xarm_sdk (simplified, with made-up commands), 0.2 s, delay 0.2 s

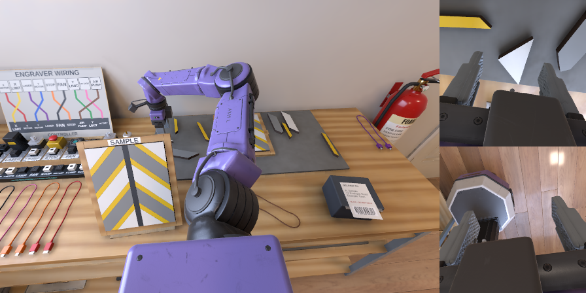R 376 -312 146, 0 0 -100, 0 -100 0, 94. L -128 718 56, 1 -1 -100, -1 -100 1, 72. Base. Head 86 45. Camera 55 82 593, 5 70 -71, 100 -7 0
right.set_servo_cartesian([376.4, -311.7, 146.3, -180.0, 0.0, 0.0])
right.set_gripper_position(850)
left.set_servo_cartesian([-128.1, 718.3, 55.8, 179.6, -0.3, -0.4])
left.set_gripper_position(653)
base.move(0.0, 0.0, 0.0)
head.move(86.0, 45.0)

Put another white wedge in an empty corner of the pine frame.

right.set_servo_cartesian([377.0, -312.0, 146.0, -180.0, 0.0, 0.0])
left.set_servo_cartesian([-134.4, 718.8, 55.6, 179.9, 0.1, -2.1])
